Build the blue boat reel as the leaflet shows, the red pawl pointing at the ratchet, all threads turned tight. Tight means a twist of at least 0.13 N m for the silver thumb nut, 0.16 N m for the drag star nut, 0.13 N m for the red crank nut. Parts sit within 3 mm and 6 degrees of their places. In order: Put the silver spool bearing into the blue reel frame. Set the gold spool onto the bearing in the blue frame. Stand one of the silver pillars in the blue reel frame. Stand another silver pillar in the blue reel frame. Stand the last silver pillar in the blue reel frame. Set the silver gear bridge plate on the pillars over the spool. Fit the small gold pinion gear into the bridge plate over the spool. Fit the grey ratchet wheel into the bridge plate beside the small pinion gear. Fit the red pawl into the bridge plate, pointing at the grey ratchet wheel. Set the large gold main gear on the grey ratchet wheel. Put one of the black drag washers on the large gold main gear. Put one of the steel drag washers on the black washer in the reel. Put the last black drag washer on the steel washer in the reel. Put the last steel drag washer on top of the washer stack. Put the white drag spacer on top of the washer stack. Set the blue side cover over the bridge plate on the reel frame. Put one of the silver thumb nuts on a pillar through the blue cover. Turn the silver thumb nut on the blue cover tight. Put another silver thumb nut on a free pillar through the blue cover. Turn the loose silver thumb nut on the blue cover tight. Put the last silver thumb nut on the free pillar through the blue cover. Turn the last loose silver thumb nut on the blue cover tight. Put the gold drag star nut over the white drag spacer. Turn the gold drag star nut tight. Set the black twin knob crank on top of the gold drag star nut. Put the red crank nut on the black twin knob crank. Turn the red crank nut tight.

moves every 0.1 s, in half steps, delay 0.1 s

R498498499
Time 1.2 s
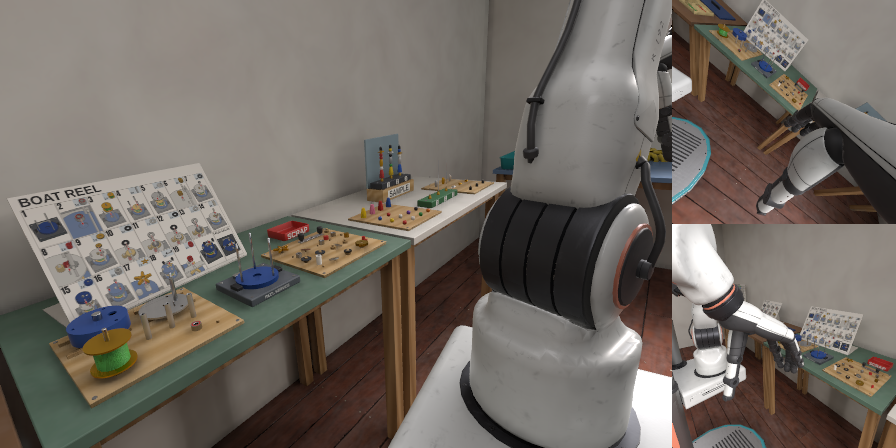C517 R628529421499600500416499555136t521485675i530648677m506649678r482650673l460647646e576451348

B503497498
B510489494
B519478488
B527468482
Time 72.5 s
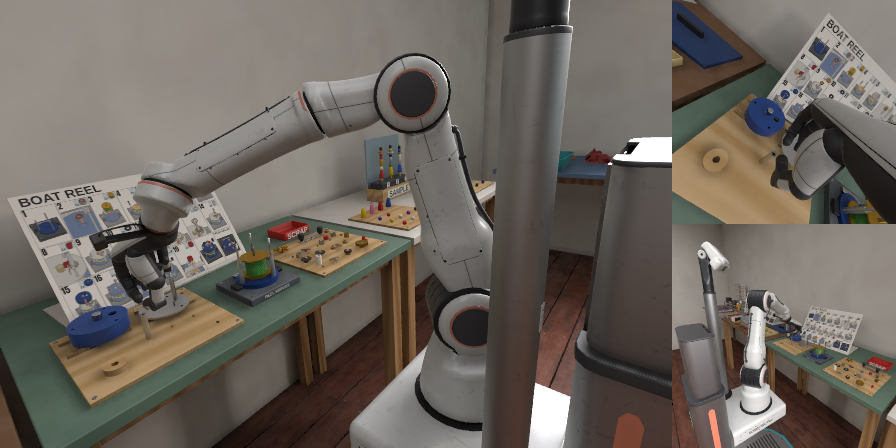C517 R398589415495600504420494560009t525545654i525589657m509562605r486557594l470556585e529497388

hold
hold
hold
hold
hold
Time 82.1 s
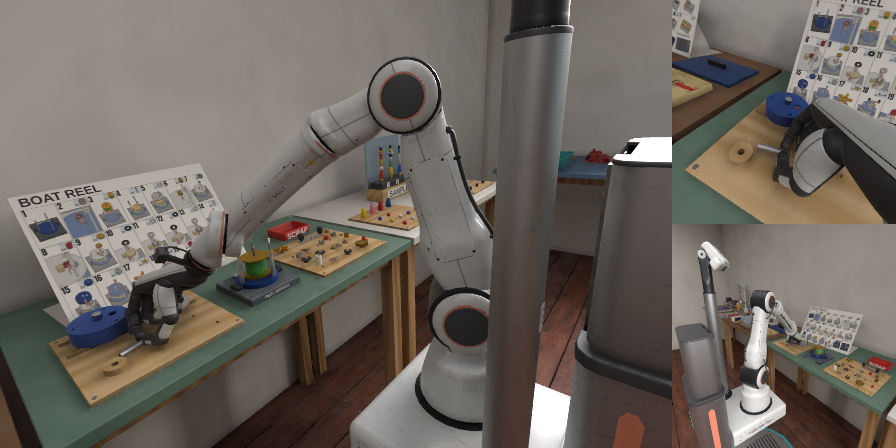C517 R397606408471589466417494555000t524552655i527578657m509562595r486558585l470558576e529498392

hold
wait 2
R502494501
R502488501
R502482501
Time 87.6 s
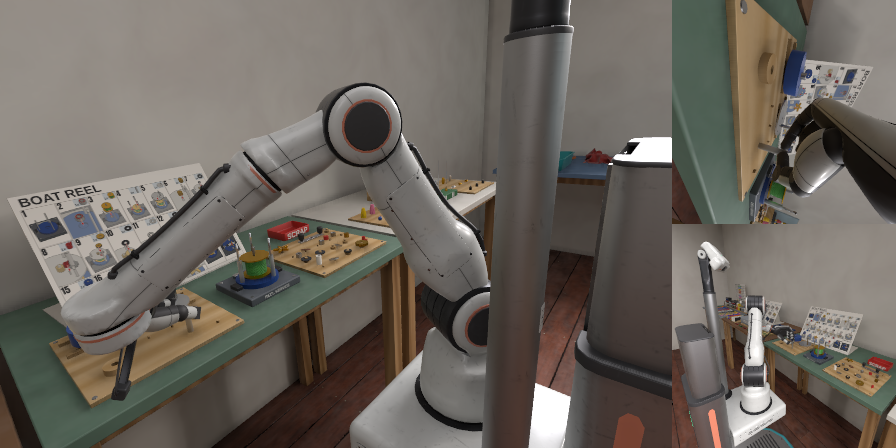C517 R418594419539548578411500545000t524551655i526580657m509562595r486560584l469558576e510506376

Rt500494500i499508500r500498506l501497504
Rt500496500m499500508r500498506l501498504
Rm499500508r500498505l501498504
Rm500500503r500500503l500500503
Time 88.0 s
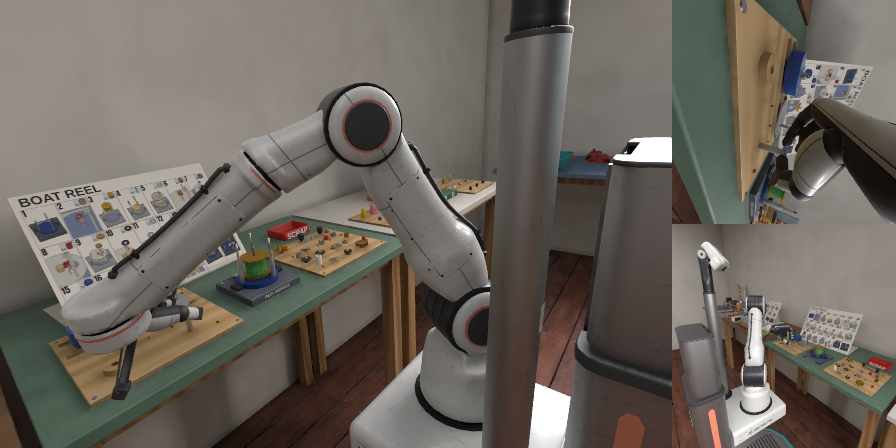C517 R418594419539548578411500545009t524545655i525588657m509562601r486558590l470555581e510506376

Rm500500503r500500503
Rl500501502
hold
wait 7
R502484501
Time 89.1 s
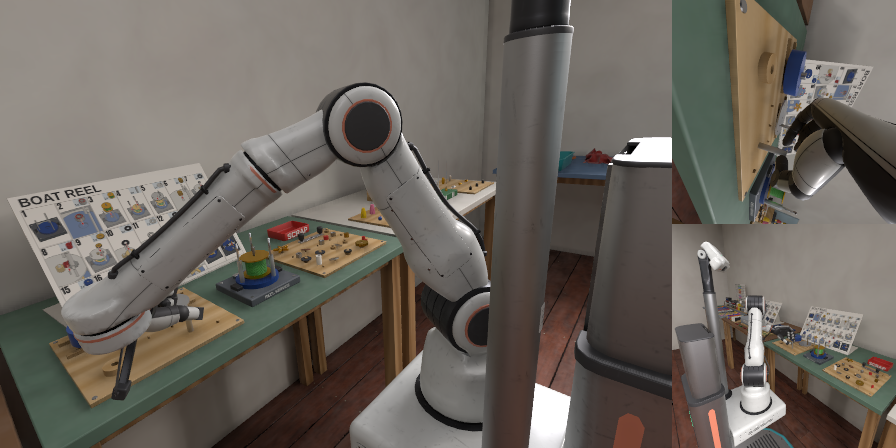C517 R418594419539548578411500545010t524544655i525588657m509562605r486557594l469556584e510506376

R502468501499500502500
R502466501488500508500
R503474503475500514500
R507478508459498523500
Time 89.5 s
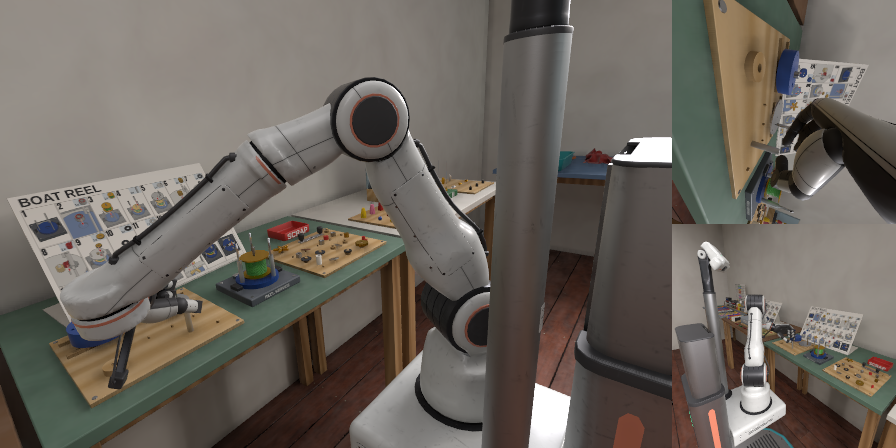C517 R418589419537554575411499545010t524544655i525588657m509562605r486557594l469556584e516502379

R508480512445496531500
R510484514434498537500
R510488514431498540500
R510492512440496535500
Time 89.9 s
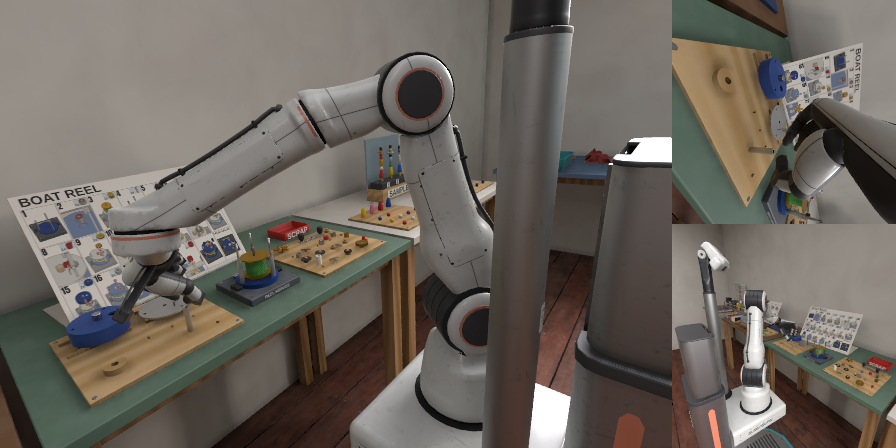C517 R418588419521586546410498544010t524544655i525588657m509562605r486557594l469556584e537496386

R510496512447498531500
R507500510456498526500
R505502511463498524500
R505502509474500518500
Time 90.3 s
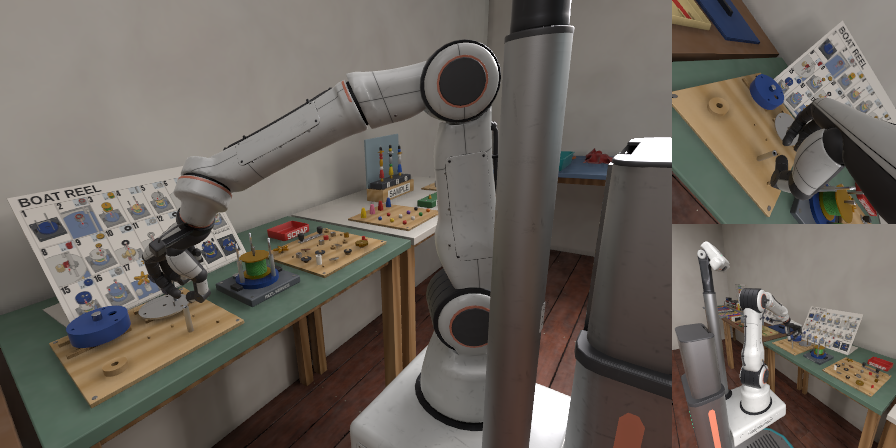C517 R418589419500599511410495544010t524544655i525588657m509562605r486557594l469556584e548495387

R504500505486502510500
R502500501
hold
hold
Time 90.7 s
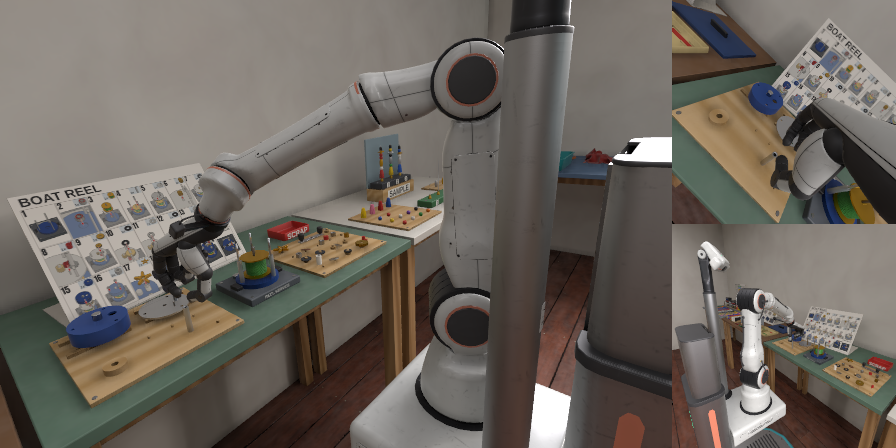C517 R418589419493600502411493545010t524544655i525588657m509562605r486557594l469556584e550495386

hold
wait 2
R501514496
R500528492499498498500
R498536494
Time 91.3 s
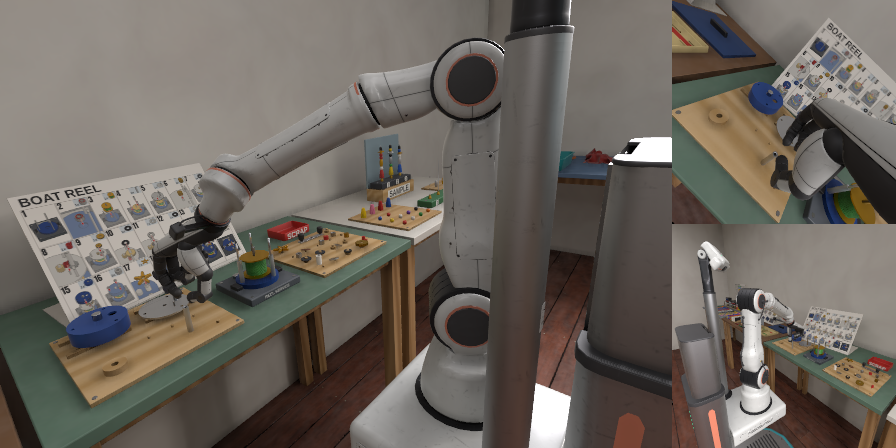C517 R418591419494600502411493545010t524544655i525588657m509562605r486557594l469556584e548495387

R499530498500500500500
R502516499
hold
hold
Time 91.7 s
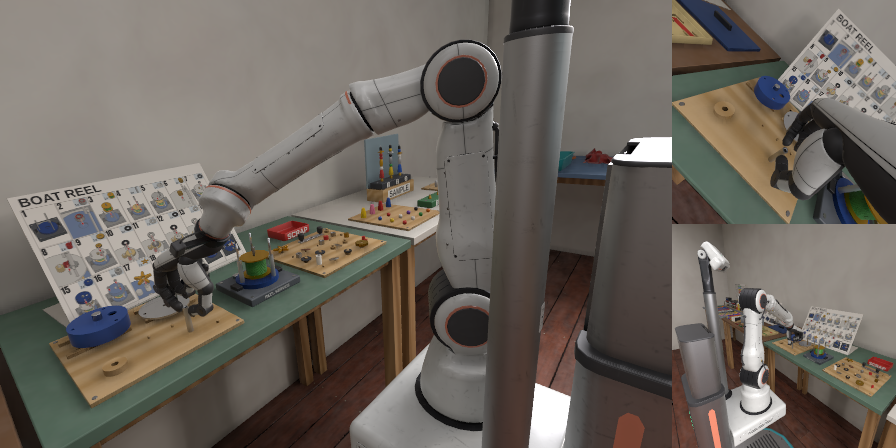C517 R417597418494600502411494544010t524544655i525588657m509562605r486557594l469556584e546495387

Rt500503499i500496499
R502500499t500505500i500494500
Rt500505500
Ri501495500
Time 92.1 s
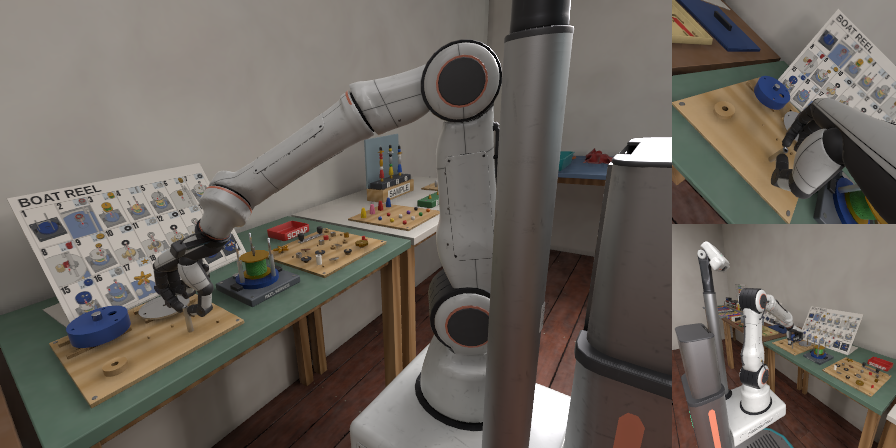C517 R417597418494600502411494544003t524549655i525584657m509562605r486557594l469556584e546495387

Rt500503500i501494499
Rt500503500i501494500
Rt500499500i500499500
Rt500501498i500498498m500500499r500500499
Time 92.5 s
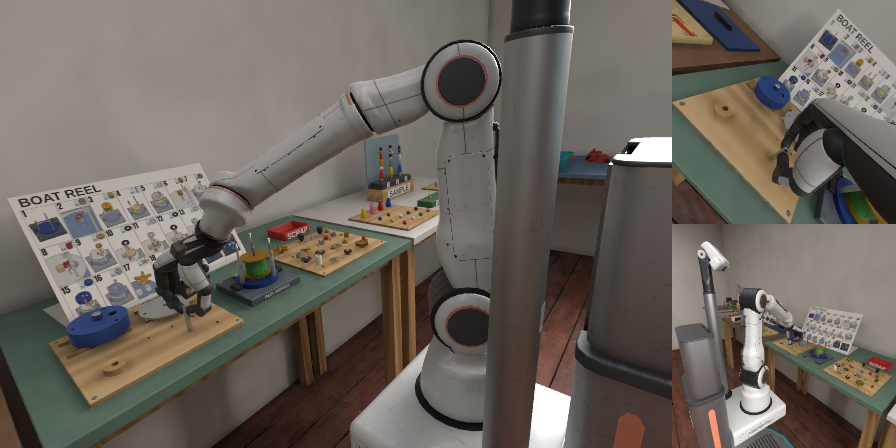C517 R417597418494600502411494544000t524550655i526580658m509562605r486557594l469556584e546495387

Rt501504497i501496497m500500496r500500496l501501497
Rt501506497i501495497m500500495l501501496
Rm500500495r500500496
Ri500495498m500500495r500500496l501501497
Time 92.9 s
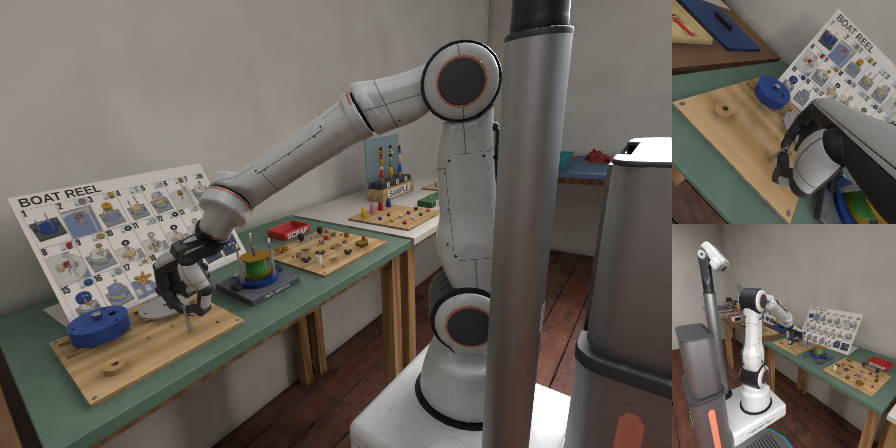C517 R417597418494600502411494544000t524551654i527579656m509562600r486557590l470557581e546495387

Rm500500496r500500496l501501497
Rt501505499m500500496r500501496l501501497
Rm500500496r500501496l500501497
R502496501m500500496r500501496l500501497
